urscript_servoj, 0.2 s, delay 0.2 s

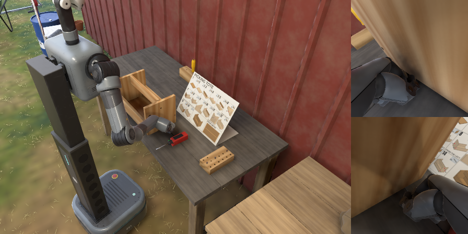R joints -18 35 -27 99 34 -28 6, 388 -230 785, -6 23 -97, 96 26 1, 0, tips 37 63 102, 25 43 65, 6 40 64, -13 37 60. L joints 23 53 -64 81 92 -19 -26, 474 237 777, -14 -19 -97, -81 58 0, 0, tips 37 -63 102, 25 -42 65, 6 -41 65, -13 -38 59. Torso joints 836. Base. Camera -481 -1199 2048, 53 54 -66, 70 -71 -1
servoj([-0.3148, 0.6085, -0.4798, 1.7224, 0.5936, -0.4861, 0.0990]) # right
rq_move(255) # right
set_thumb([0.037, 0.063, 0.102]) # right
set_index([0.025, 0.043, 0.065]) # right
set_middle([0.006, 0.040, 0.064]) # right
set_ring([-0.013, 0.037, 0.060]) # right
servoj([0.3951, 0.9224, -1.1169, 1.4069, 1.5988, -0.3278, -0.4527]) # left
rq_move(255) # left
set_thumb([0.037, -0.063, 0.102]) # left
set_index([0.025, -0.042, 0.065]) # left
set_middle([0.006, -0.041, 0.065]) # left
set_ring([-0.013, -0.038, 0.059]) # left
set_torso([0.836])
set_base([0.000, 0.000, 0.0000])

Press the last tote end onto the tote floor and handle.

servoj([-0.2967, 0.5558, -0.4926, 1.6823, 0.5495, -0.4848, 0.1046]) # right
set_thumb([0.037, 0.065, 0.102]) # right
set_index([0.025, 0.042, 0.065]) # right
set_middle([0.006, 0.040, 0.065]) # right
servoj([0.3931, 0.9200, -1.1234, 1.4066, 1.5829, -0.3155, -0.4318]) # left
rq_move(253) # left
set_thumb([0.037, -0.064, 0.101]) # left
set_index([0.025, -0.042, 0.064]) # left
set_middle([0.006, -0.041, 0.064]) # left
set_base([0.000, 0.000, 0.0002])
